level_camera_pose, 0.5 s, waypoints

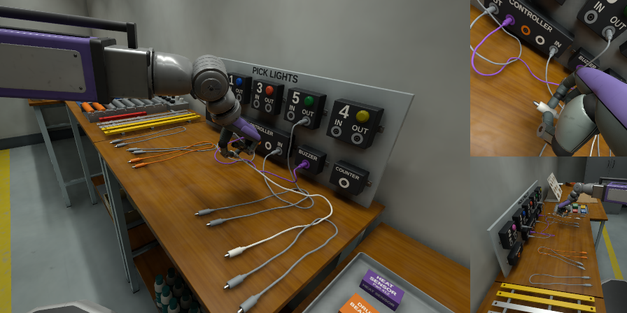R 15 285 541, -12 99 2, 82 9 57, 0, tips 18 38 104, 19 57 103, 7 33 70, -8 28 64, -17 31 56. Base. Camera 390, 3 46 89, 100 -6 0
R504571385488599502582509557000t500500500i500500500m500500500r500500500l500500500 B500500500

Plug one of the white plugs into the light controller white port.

R505565402499598519600501500000t504525476i505479482r500500499l500500501
